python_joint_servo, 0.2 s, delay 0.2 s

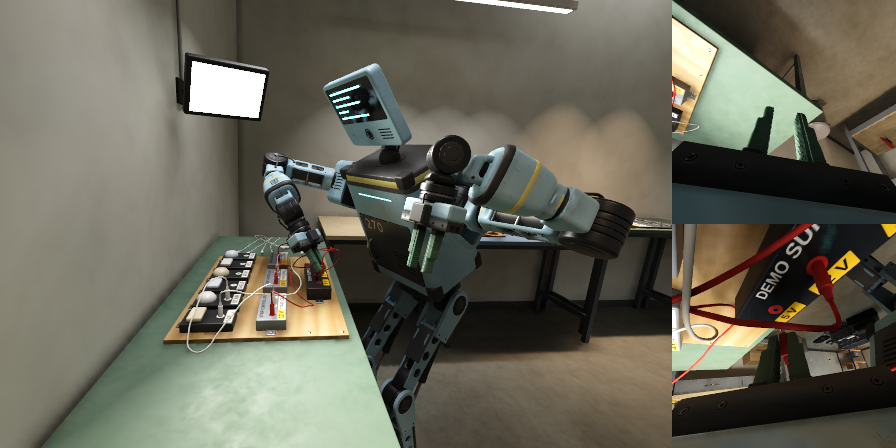R joints -48 146 60 123 122 -32 -49, 344 -14 90, -24 60 -76, -93 -38 0, 11. L joints 148 89 -95 127 -81 102 -139, 367 419 244, 20 1 -98, -3 100 0, 27. Torso joints 413. Base. Camera 826 845 443, -51 -83 -21, -86 52 5
right.servo_j([-0.840, 2.554, 1.041, 2.150, 2.135, -0.557, -0.852])
right.gripper.move(0.011)
left.servo_j([2.578, 1.554, -1.655, 2.223, -1.408, 1.780, -2.431])
left.gripper.move(0.027)
torso.move(0.413)
base.move(0.000, 0.000, 0.000)

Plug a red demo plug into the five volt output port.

right.servo_j([-0.854, 2.538, 1.042, 2.140, 2.138, -0.570, -0.877])
right.gripper.move(0.000)
